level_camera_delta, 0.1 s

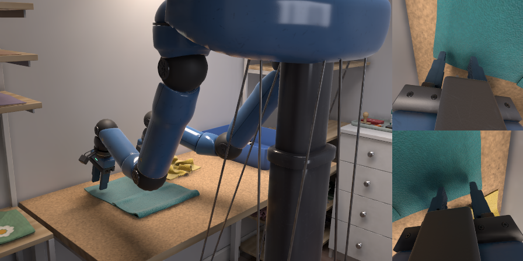R -200 573 1537, -19 96 20, -67 -28 69, 44. L -349 573 1393, -20 96 20, 66 28 -69, 43. Base. Camera 615, 0 26 97, 100 -1 0

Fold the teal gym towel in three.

R498501504498500498500 L496501503498500498500 B500500500
